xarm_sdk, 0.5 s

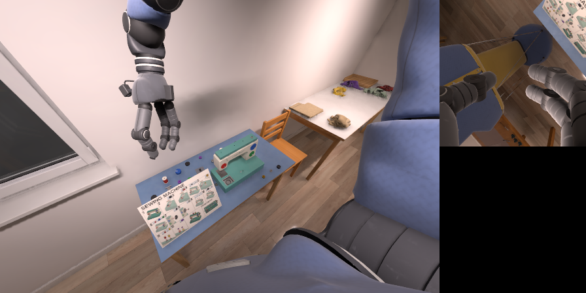R 451 21 1464, -40 16 -90, 75 -50 -43, 40, tips 0 -33 176, 15 30 177, -15 30 177. Base. Head -20 45. Camera 134 -34 1745, 66 -24 -71, -34 -94 0
arm.set_servo_cartesian([451.1, 20.5, 1464.1, -154.7, 4.9, 58.5])
arm.set_gripper_position(225)
arm.move_thumb(0.0, -33.2, 176.2)
arm.move_index(15.2, 29.7, 177.5)
arm.move_middle(-15.2, 29.7, 177.5)
base.move(0.0, 0.0, 0.0)
head.move(-20.0, 44.9)

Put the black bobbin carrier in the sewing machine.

arm.set_servo_cartesian([501.2, -93.0, 1368.0, -163.1, 8.6, 35.3])
arm.set_gripper_position(240)
arm.move_thumb(0.0, -33.5, 176.4)
arm.move_index(15.2, 32.2, 177.9)
arm.move_middle(-15.2, 32.2, 177.9)
base.move(0.0, -0.1, 0.0)
